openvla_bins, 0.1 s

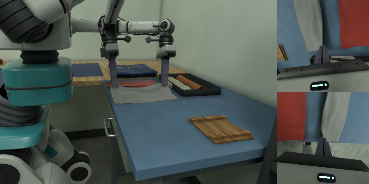R -104 -34 800, 10 99 10, 26 7 -96, 2. L 122 -45 860, -4 100 6, -24 -7 97, 2. Base. Camera 1087, 3 -95 -31

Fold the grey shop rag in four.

127 130 134 130 128 128 0 126 131 134 130 128 129 0 128 128 128
